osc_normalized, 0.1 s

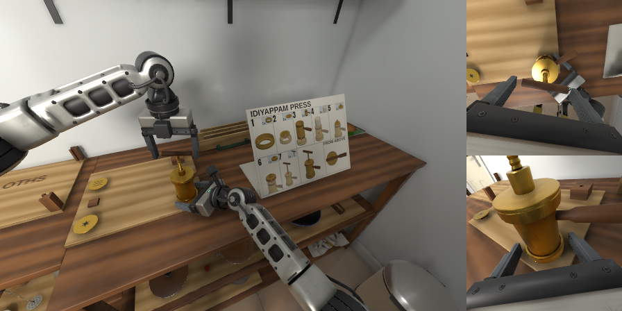R 481 209 30, 31 86 -41, 94 -34 0, 88. L 478 219 199, 2 1 -100, 14 -99 -1, 100. Base. Camera 127 12 480, 79 11 -61, 14 -99 0

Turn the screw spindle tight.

[-0.033, -0.079, 0.019, 0.001, -0.011, 0.017, -0.61, -0.081, 0.000, 0.061, -0.002, -0.085, 0.001, -0.82, 0.000, 0.000, 0.000]
